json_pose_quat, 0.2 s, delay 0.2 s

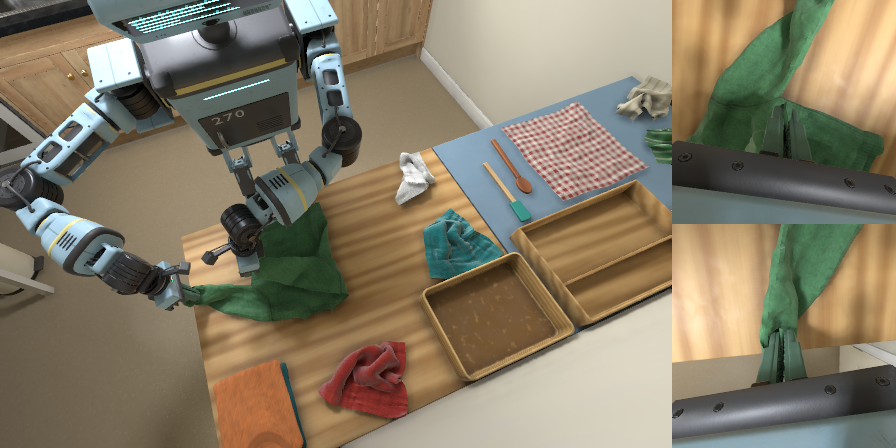R 508 -308 866, 9 26 -96, 98 14 12, 4. L 513 -148 897, 8 -26 -96, -100 0 -9, 4. Base. Camera 888 6 1704, -45 13 -88, 37 93 -5
{"right": {"position": [0.508, -0.308, 0.866], "rotation": [0.052, -0.644, -0.753, -0.127], "gripper": 0.004}, "left": {"position": [0.513, -0.148, 0.897], "rotation": [0.060, 0.695, -0.706, 0.122], "gripper": 0.004}, "base": [0.000, 0.000, 0.000]}

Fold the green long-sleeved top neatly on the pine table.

{"right": {"gripper": 0.006}, "left": {"position": [0.513, -0.151, 0.897], "rotation": [0.061, 0.695, -0.706, 0.122], "gripper": 0.001}}
